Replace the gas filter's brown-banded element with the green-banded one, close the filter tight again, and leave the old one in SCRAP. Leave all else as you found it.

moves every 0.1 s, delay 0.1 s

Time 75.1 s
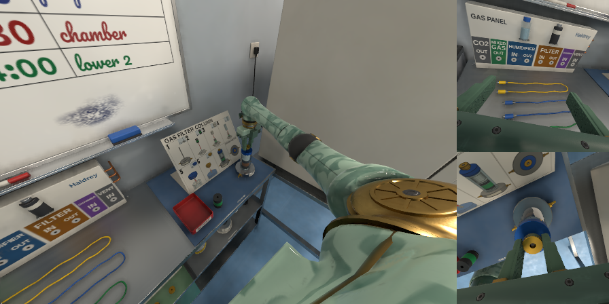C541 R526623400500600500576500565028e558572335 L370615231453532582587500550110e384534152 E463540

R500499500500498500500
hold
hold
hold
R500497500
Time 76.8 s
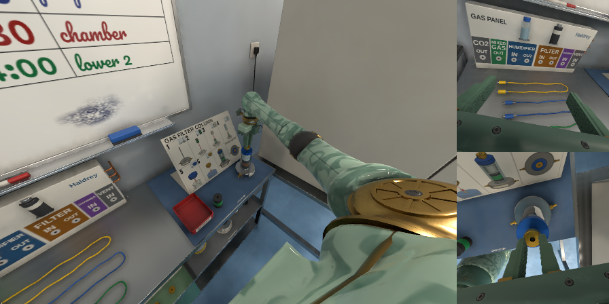C541 R526618400500600500569500572019e558571336 L370615231453532582587500550110e384534152 E463540

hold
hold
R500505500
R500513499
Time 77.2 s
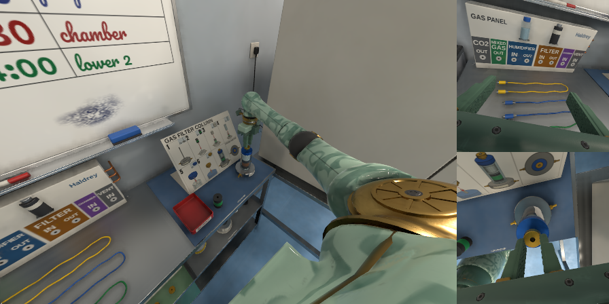C541 R526618400500600500569500572022e558571336 L370615231453532582587500550110e384534152 E463540

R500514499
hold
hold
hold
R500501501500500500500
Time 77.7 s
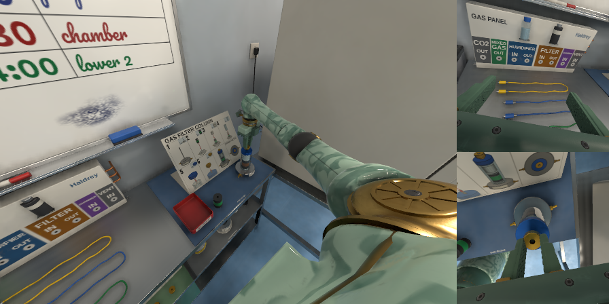C541 R526620401500600500569500572022e557571336 L370615231453532582587500550110e384534153 E463540

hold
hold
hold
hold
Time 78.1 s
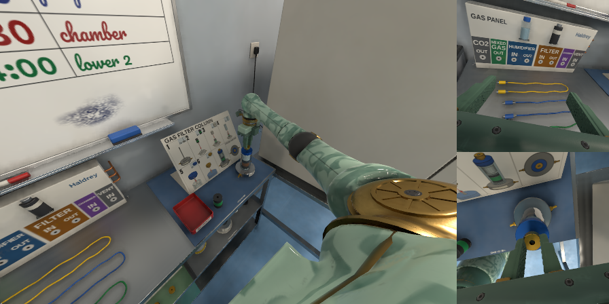C541 R526620401500600500569500572022e558571336 L370615231453532582587500550110e384534153 E463540

R500500500
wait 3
R501505499499523500514
R501510498499546500500
R499511497500554499500
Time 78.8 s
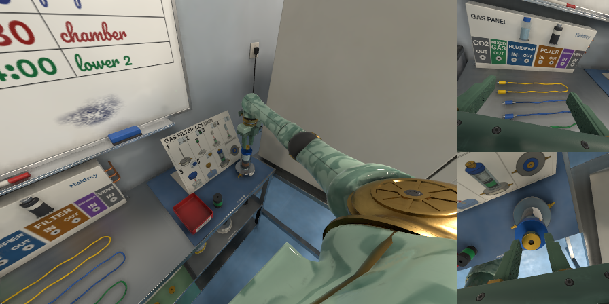C541 R526622400500600499589501545036e557572336 L370615231453532582587500550110e384534152 E463540

R500503500500555499500
R500499500500554500500
R500499499500555500500
R501499500500555500500
